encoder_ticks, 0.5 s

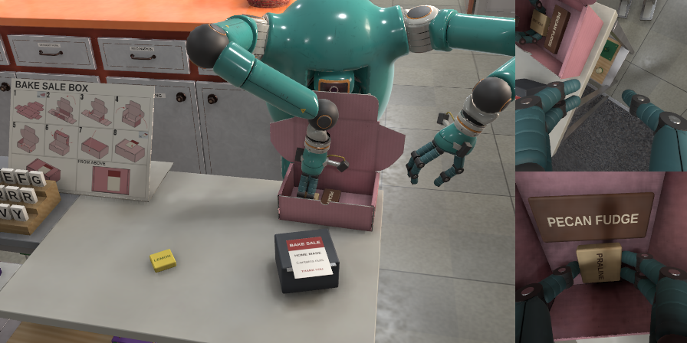R joints 129 49 -112 117 95 -64 106, 414 -108 788, -1 -15 -99, 96 -29 4, 48, tips 0 -34 145, 12 31 146, -12 31 146. L joints 108 72 -78 98 119 -72 -37, 510 152 896, -12 -40 -91, -16 91 -38, 52, tips 0 35 146, 12 -33 147, -12 -34 146. Torso joints 389. Base. Camera 1506 -226 1600, -83 0 -55, 3 100 -5
3517,2605,768,3381,3129,1316,3259,48,0,-34,145,12,31,146,-12,31,146,3275,2871,1162,3158,3400,1223,1625,52,0,35,146,12,-33,147,-12,-34,146,389,0,0,2048

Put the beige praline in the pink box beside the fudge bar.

3512,2596,760,3379,3116,1322,3270,33,0,-29,145,12,27,145,-12,27,145,3273,2870,1161,3157,3399,1225,1624,52,0,35,146,12,-34,147,-12,-34,146,390,0,0,2048
